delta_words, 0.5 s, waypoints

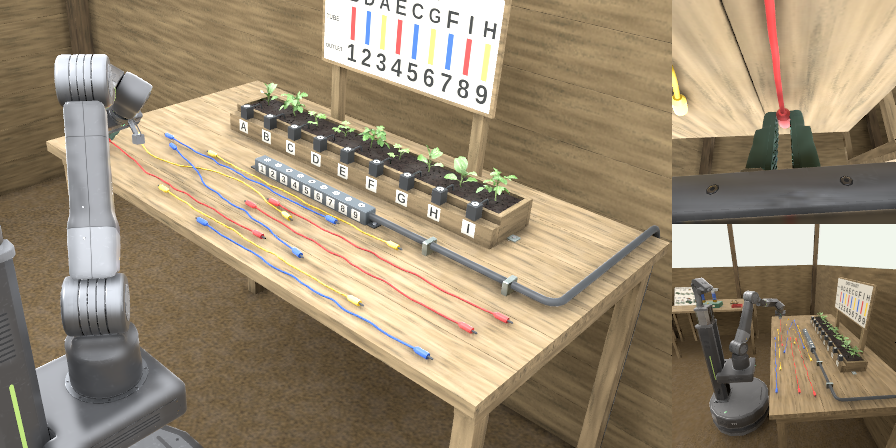R -573 833 1870, -48 73 48, -68 3 -73, 10. Base. Camera 866, 2 50 87, 100 -4 0

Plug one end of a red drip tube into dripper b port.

R right 107 up 102 away 11 tipaway 1 ccw 20 tipright 28 close 10 B500500500
